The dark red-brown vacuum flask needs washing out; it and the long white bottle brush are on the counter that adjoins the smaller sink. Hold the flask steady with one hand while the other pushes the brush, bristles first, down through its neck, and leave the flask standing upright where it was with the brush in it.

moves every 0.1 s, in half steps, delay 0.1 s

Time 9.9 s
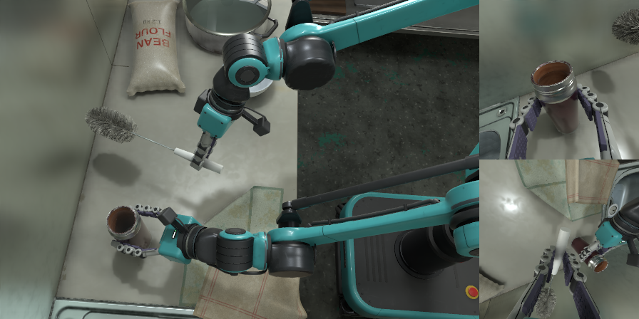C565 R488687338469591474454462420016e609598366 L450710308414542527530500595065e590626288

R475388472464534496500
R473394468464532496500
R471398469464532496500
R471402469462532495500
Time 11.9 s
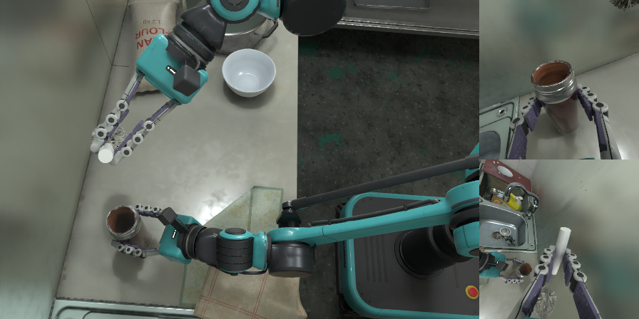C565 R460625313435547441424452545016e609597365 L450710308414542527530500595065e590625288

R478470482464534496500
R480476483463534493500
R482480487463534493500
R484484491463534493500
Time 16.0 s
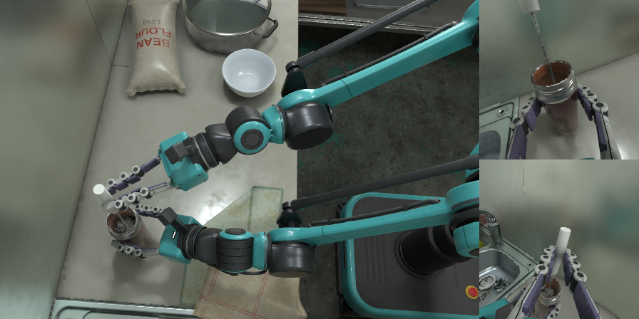C565 R453665309411524462460500592016e605609356 L450710307414542528530500595065e590625288

R506494505500500500540 L506494499500500500540
R508492506500500500540 L508492499500500500540
R520486510500500500536 L521484495500500500536
R533478516 L536474491
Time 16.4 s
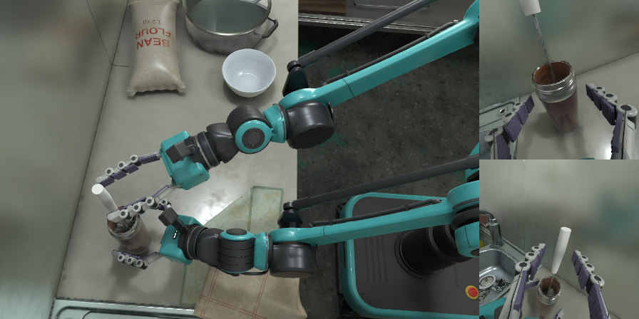C565 R453664309411524462460500592062e605608356 L451710307414542528530500595109e590625288

R557462527 L561458484
R577450536 L584444476
R593440542 L599434473
R597440543 L603432470
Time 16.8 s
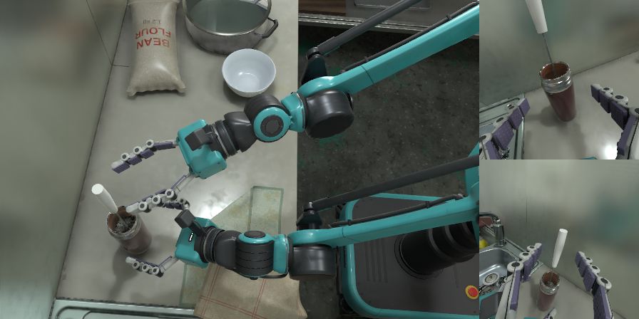C565 R463659313411524462460500592070e610598358 L460704304414542527530500595116e593615287

R585448539 L589442476
R567460531 L570454481
R540474519 L543472489
hold
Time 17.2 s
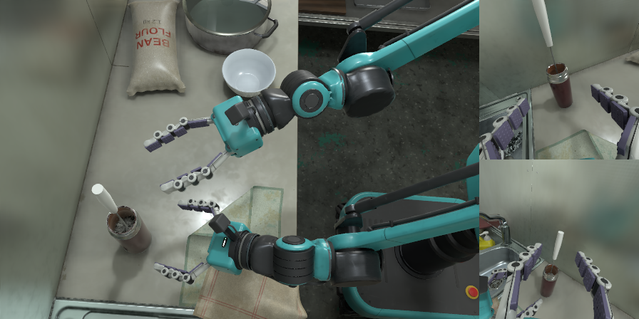C565 R476651319411524462460500592070e620585361 L475695300413542527530500595116e600600284

hold
hold
L503494502
hold
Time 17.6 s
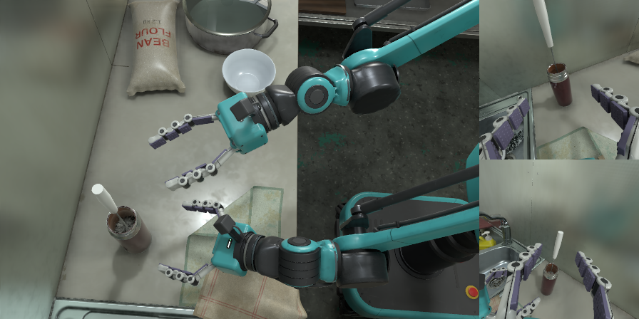C565 R477650319411525462460500592070e622583362 L476694299414542527530500595116e601598284

hold
L502496501
hold
hold
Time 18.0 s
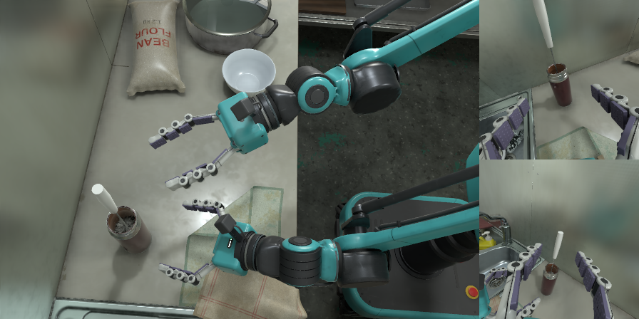C565 R477650319411524462460500592070e622582362 L476694299414542527530500595116e602597284

hold
hold
hold
hold
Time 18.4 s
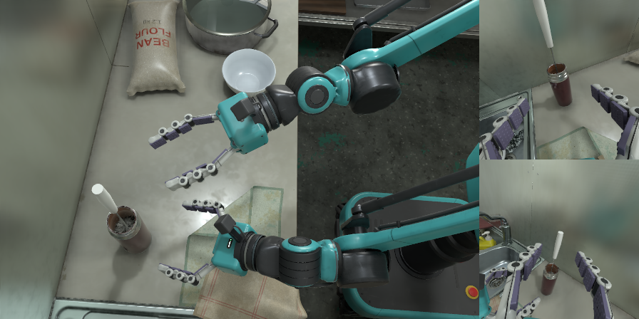C565 R477650319411524462460500592070e622582362 L476694299414542527530500595116e601598284

done
